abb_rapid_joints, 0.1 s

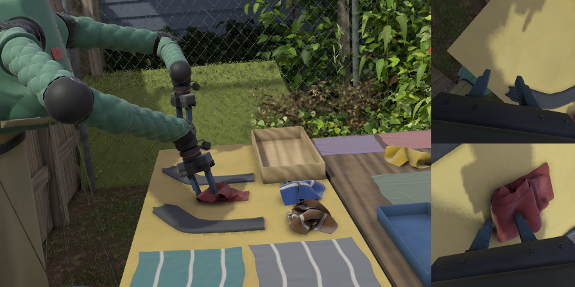R joints 71 58 -105 117 45 -67 3, 664 -304 23, 30 -11 -95, 89 -33 32, 46. L joints 71 52 -92 128 70 -84 118, 560 169 142, 0 1 -100, 64 -77 -1, 50. Torso joints 788. Base. Camera 821 -2072 679, -6 96 -27, 100 4 -8
T_ROB_R: MoveAbsJ [71.3,57.8,-104.8,116.6,45.4,-67.3,2.9], vmax, fine, tool0;
T_ROB_R: g_MoveTo 46.1;
T_ROB_L: MoveAbsJ [71.1,51.8,-92.2,128.4,69.9,-84.5,117.8], vmax, fine, tool0;
T_ROB_L: g_MoveTo 50.1;
Set_torso [788.3];
Set_base [0.0,0.0,0.0];

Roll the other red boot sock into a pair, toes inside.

T_ROB_R: MoveAbsJ [70.2,57.8,-105.1,117.7,38.4,-68.3,6.4], vmax, fine, tool0;
T_ROB_R: g_MoveTo 6.1;
